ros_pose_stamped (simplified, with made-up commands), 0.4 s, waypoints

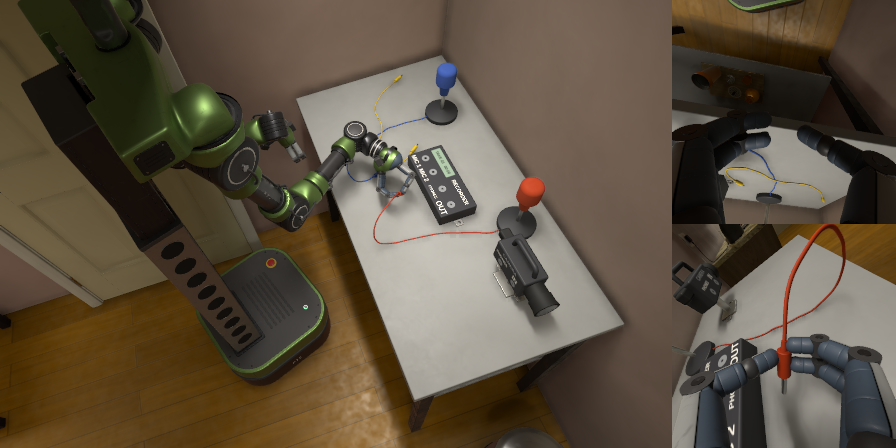R 510 -301 930, -27 -84 -47, -77 48 -41, 7, tips 0 -13 128, 12 11 130, -12 12 130. L 380 67 906, 26 -10 -96, 25 97 -4, 25, tips 0 22 130, 12 -20 131, -12 -20 131. Base. Camera -52 -898 2134, 25 46 -85, 79 -60 -9
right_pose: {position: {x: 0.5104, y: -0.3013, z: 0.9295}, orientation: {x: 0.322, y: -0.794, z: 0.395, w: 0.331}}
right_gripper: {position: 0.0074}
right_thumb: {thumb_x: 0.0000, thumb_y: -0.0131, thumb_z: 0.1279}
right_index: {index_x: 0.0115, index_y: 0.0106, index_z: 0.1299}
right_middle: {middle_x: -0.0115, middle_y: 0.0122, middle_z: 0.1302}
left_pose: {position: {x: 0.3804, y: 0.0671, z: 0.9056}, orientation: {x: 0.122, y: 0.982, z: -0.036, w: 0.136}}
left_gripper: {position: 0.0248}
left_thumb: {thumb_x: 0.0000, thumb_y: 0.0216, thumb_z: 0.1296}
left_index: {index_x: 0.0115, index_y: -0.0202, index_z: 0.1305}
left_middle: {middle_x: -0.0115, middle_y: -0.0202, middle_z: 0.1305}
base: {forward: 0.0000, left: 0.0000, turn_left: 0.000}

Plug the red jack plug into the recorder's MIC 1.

right_pose: {position: {x: 0.5632, y: -0.2238, z: 0.9485}, orientation: {x: 0.469, y: -0.631, z: 0.485, w: 0.383}}
right_gripper: {position: 0.0000}
right_thumb: {thumb_x: 0.0000, thumb_y: -0.0047, thumb_z: 0.1238}
right_index: {index_x: 0.0115, index_y: 0.0047, index_z: 0.1264}
right_middle: {middle_x: -0.0115, middle_y: 0.0053, middle_z: 0.1269}
left_gripper: {position: 0.0246}
left_thumb: {thumb_x: 0.0000, thumb_y: 0.0213, thumb_z: 0.1299}
left_index: {index_x: 0.0115, index_y: -0.0201, index_z: 0.1305}
left_middle: {middle_x: -0.0115, middle_y: -0.0201, middle_z: 0.1305}
